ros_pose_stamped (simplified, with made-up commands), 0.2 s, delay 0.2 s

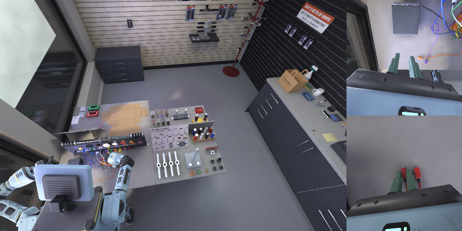R 448 -199 16, -20 -58 -79, -95 31 1, 13. L 412 317 246, 8 -2 -100, -19 -98 0, 26. Base. Camera -70 -601 1642, 56 -11 -82, -15 -99 3
right_pose: {position: {x: 0.4480, y: -0.1993, z: 0.0165}, orientation: {x: 0.557, y: -0.764, z: 0.188, w: 0.268}}
right_gripper: {position: 0.0128}
left_pose: {position: {x: 0.4121, y: 0.3172, z: 0.2462}, orientation: {x: 0.994, y: -0.098, z: 0.039, w: 0.005}}
left_gripper: {position: 0.0258}
base: {forward: 0.0000, left: 0.0000, turn_left: 0.000}

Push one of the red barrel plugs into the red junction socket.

right_pose: {position: {x: 0.4482, y: -0.1992, z: 0.0101}, orientation: {x: 0.557, y: -0.764, z: 0.186, w: 0.267}}
right_gripper: {position: 0.0107}
left_pose: {position: {x: 0.4125, y: 0.3170, z: 0.2460}, orientation: {x: 0.994, y: -0.097, z: 0.039, w: 0.005}}
base: {forward: 0.0001, left: 0.0000, turn_left: 0.000}
